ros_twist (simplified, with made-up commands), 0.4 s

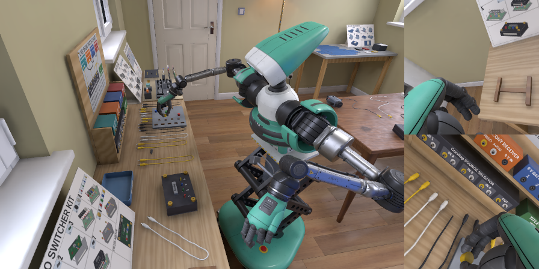R 430 -535 106, 1 -1 -100, 98 -18 1, 8, tips 15 35 124, 25 58 125, 7 59 125, -10 42 56, -22 42 51. L 420 432 205, 1 0 -100, -92 -39 -1, 25, tips 15 -27 125, 24 -67 126, 6 -67 126, -10 -41 66, -21 -39 60. Base. Camera 713 768 805, -31 -78 -54, -93 37 1

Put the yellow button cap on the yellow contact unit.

right_twist: {linear: {x: 0.095, y: 0.224, z: -0.001}, angular: {x: 0.01, y: 0.01, z: 0.03}}
right_gripper: {position: 0.000}
right_thumb: {thumb_x: 0.000, thumb_y: 0.000, thumb_z: 0.000}
right_index: {index_x: 0.000, index_y: 0.000, index_z: 0.000}
right_middle: {middle_x: 0.000, middle_y: 0.000, middle_z: 0.000}
right_ring: {ring_x: 0.000, ring_y: 0.000, ring_z: 0.000}
right_little: {little_x: 0.000, little_y: 0.000, little_z: 0.000}
left_twist: {linear: {x: 0.000, y: 0.000, z: 0.000}, angular: {x: 0.00, y: 0.00, z: 0.00}}
left_gripper: {position: 0.025}
left_thumb: {thumb_x: 0.000, thumb_y: 0.000, thumb_z: 0.000}
left_index: {index_x: 0.000, index_y: 0.000, index_z: 0.000}
left_middle: {middle_x: 0.000, middle_y: 0.000, middle_z: 0.000}
left_ring: {ring_x: 0.000, ring_y: 0.000, ring_z: 0.000}
left_little: {little_x: 0.000, little_y: 0.000, little_z: 0.000}
cmd_vel: {linear: {x: 0.000, y: 0.000}, angular: {z: 0.000}}
